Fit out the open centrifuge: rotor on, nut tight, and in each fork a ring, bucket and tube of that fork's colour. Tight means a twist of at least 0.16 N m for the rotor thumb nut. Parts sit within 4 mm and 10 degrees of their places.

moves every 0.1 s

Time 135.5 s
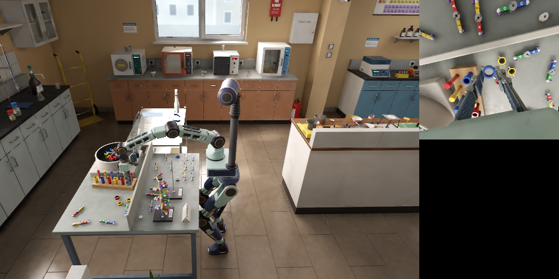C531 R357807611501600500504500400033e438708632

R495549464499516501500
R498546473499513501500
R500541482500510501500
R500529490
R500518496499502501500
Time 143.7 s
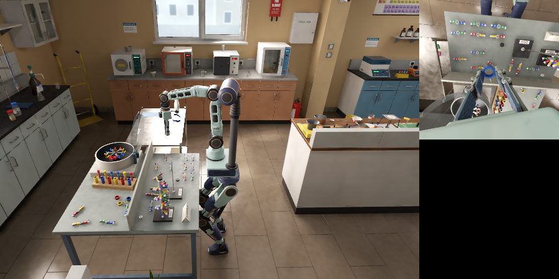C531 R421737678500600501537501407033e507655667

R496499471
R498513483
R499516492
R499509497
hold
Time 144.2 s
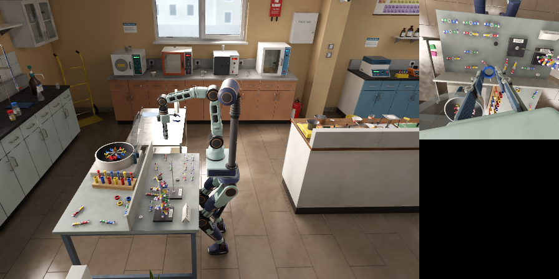C531 R420741669500600500537500407033e506655666

hold
hold
B498499498
B494498491
B487496481
B479494471
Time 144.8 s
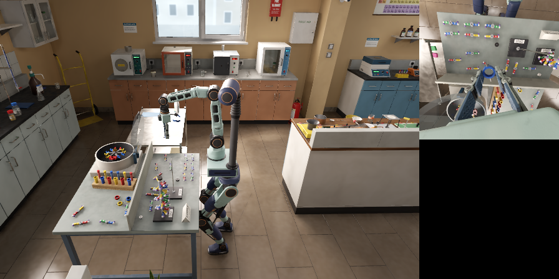C531 R422741673500600500535500406033e509655668

B472491461
B466490453
B460488445
B455487438
B451486431
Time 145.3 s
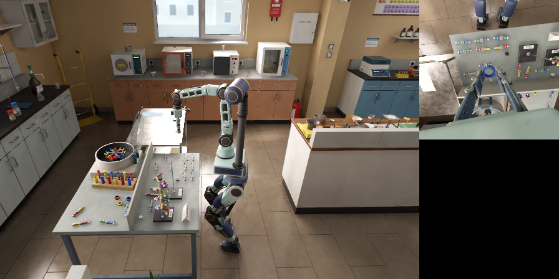C531 R445741696500600500517500401033e528655675

B447486426
B445486423
B442485420
B442485419
R500499499501501500500 B443485420
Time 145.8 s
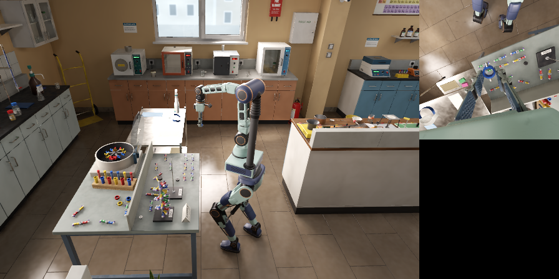C531 R487741724500600499488499401033e561655679

B443485420
B444485422
R501500500 B448486428
B452487432
B456488439
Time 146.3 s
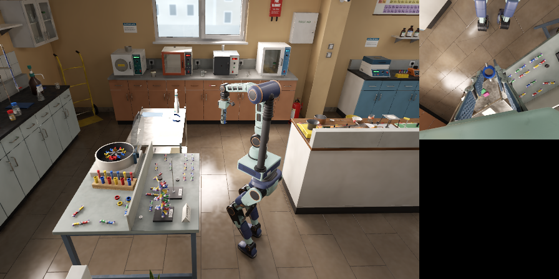C531 R534741737500600500460500409033e593655673

B461489445
B467490454
B474492462
B480494472
B487496481
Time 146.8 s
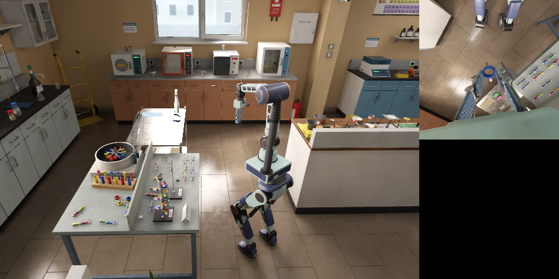C531 R562741738500600500445500416033e610655666

B494498492
B501499498
B506499499
B510498497
R500500501 B514497496
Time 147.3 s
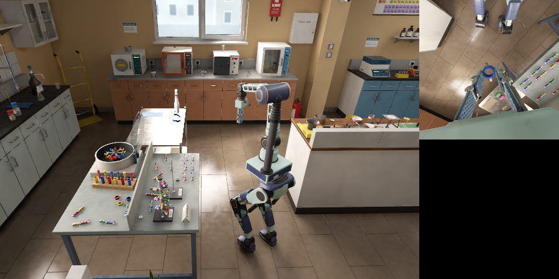C531 R564741741500600500443501418033e610655668

B518497494
B523496493
B527496492
B531495491
B535494489
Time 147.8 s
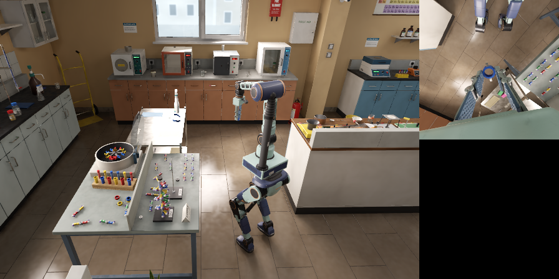C531 R560741754500600500441500419033e605655680

B539493488
B543493487
B546492486
B550491485
B553491484
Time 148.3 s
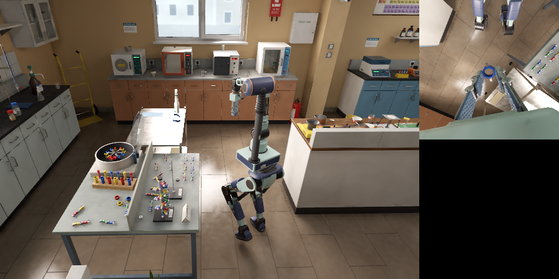C531 R555741778500600500437500422033e595655702

B556490483
B559490482
B562489482
B563489481
B566488480
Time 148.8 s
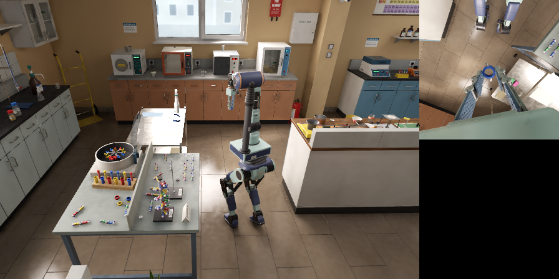C531 R549741812500600500432500427033e585655733

B569488479
B570488479
B572488479
B573487478
B573487478
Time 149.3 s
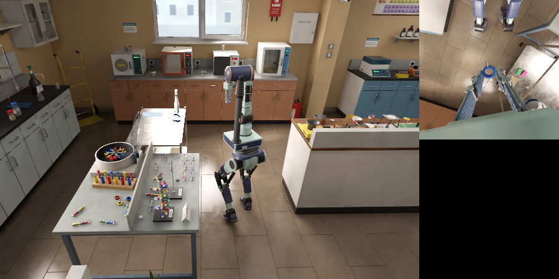C531 R545741852500600500426500432033e574655771

B573487478
B574487478
B575486477
B574486477
B575487478
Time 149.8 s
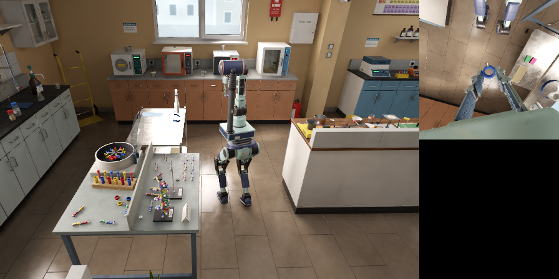C531 R545741895500600500421500439033e567655811

B574487478
B573487478
B571487479
B570488479
B569488479
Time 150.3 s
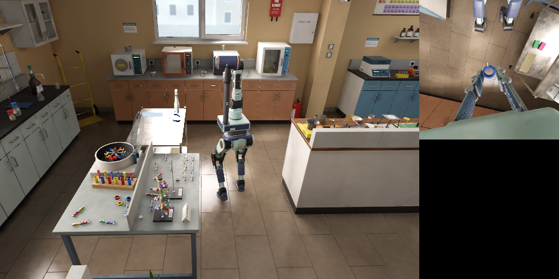C531 R548741936500600500416500445033e563655851

B567488480
B565488480
B562489481
B561490482
B558490483
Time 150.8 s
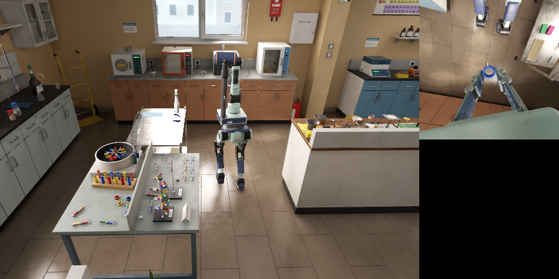C531 R554741973500600500412500452033e563655887

B554491484
B551491484
B548492485
B545492487
B540493488
